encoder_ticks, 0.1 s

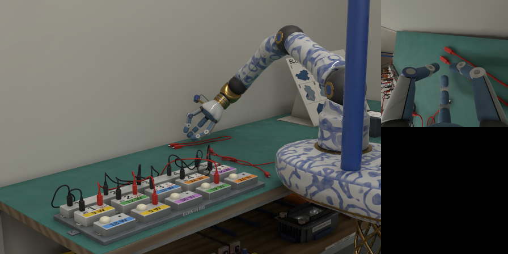R joints 26 66 16 67 45 56 62, 690 2 50, 28 71 -64, -22 -60 -77, 24, tips 0 -20 146, 17 10 146, -17 10 147. Torso joints 490. Base. Camera -844 1443 599, 71 -66 -24, -69 -73 -2
2343,2798,2225,2807,2558,2684,2756,24,0,-20,146,17,10,146,-17,10,147,490,0,0,2048

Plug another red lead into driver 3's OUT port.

2340,2810,2226,2797,2564,2680,2764,24,0,-20,147,17,10,147,-17,10,147,490,0,0,2048
